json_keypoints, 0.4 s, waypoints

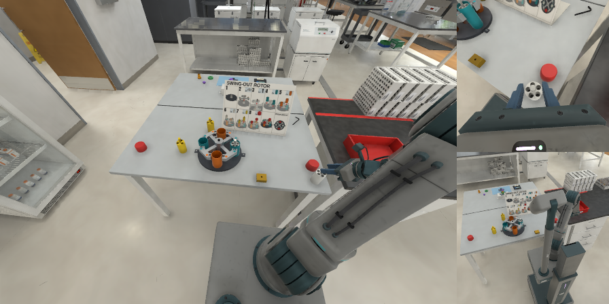R 427 -242 120, 51 39 -77, 60 -80 0, 38. Base. Head 6 50. Camera 0 158 689, 64 7 -76, 11 -99 0
{"arm": {"points": [364.9, -288.5, 211.5, 409.2, -219.0, 119.7, 443.9, -265.1, 119.7]}, "base": [0.0, 0.0, 0.000], "head": [0.105, 0.871]}

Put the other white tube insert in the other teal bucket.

{"arm": {"points": [370.0, -283.6, 192.2, 414.3, -214.2, 100.3, 449.0, -260.3, 100.3]}}
